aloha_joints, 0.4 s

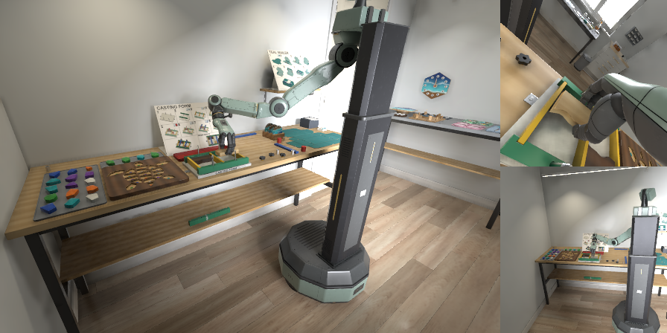R joints -60 45 54 40 -111 -114, 279 577 75, -5 14 -99, -100 -3 5, 44, tips 19 24 148, 30 86 150, 8 87 150, -14 51 68. Torso joints 676. Base. Camera -779 1112 488, 77 -50 -39, -54 -84 1
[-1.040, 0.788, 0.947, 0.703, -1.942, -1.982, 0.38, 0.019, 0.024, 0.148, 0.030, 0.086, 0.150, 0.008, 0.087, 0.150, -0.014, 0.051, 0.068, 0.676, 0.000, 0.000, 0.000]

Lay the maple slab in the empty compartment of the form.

[-1.041, 0.789, 0.926, 0.690, -1.928, -1.993, 0.26, 0.021, 0.055, 0.141, 0.029, 0.071, 0.146, 0.007, 0.072, 0.145, -0.014, 0.051, 0.068, 0.676, 0.000, 0.000, 0.000]
